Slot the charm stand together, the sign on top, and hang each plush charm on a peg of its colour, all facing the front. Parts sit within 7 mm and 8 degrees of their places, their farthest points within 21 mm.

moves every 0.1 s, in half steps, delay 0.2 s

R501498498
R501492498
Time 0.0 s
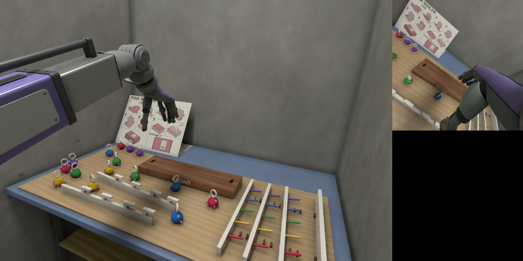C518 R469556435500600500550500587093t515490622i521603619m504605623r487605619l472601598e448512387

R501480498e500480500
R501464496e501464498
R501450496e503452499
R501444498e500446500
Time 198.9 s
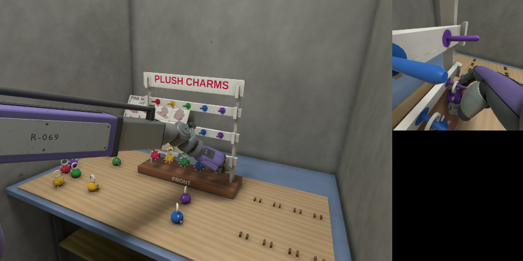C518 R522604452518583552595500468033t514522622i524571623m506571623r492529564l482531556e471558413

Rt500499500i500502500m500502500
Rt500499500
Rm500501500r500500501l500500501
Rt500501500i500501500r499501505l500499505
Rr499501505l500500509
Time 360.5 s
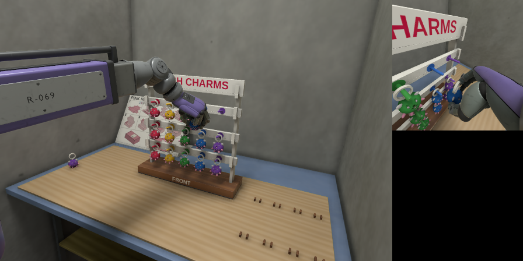C518 R501557444508589545598501481031t514523622i523570623m506569623r492528565l483531557e454516403

R513500528
R509502518
hold
hold
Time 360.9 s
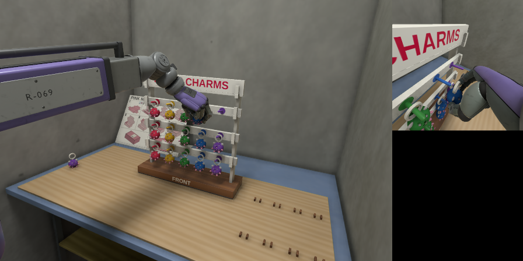C518 R504555451512589544597501474031t514523622i523570623m506569623r492528565l483531557e456514412

hold
hold
R504502512498502499500
R508504524498504499500
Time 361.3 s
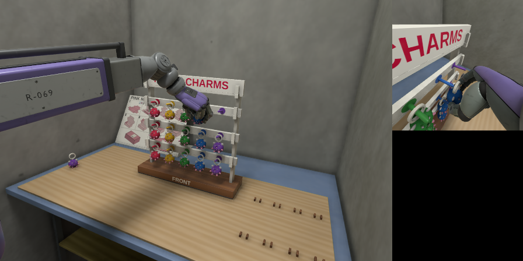C518 R504555451511589544597500474031t514523622i523570623m506569623r492528565l483531557e456514412

R513506530
R514506526498502499500
R510508519t499510498i500494499r499501498
R505508510t500508499i500496500m500496499r500501499
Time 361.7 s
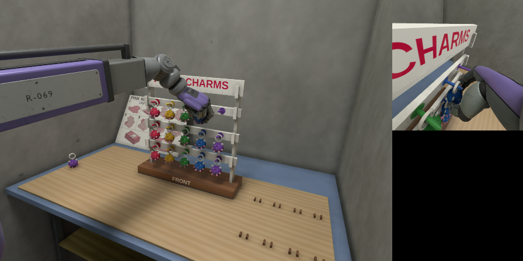C518 R506556456513589543596500472031t514523622i523570623m506569623r492528565l483531557e458515417

R503504503t500503500i500499500m500499500r500500499
Rt501500500i500501500m500501500r500499500
R501500498t501499500
Ri500501500
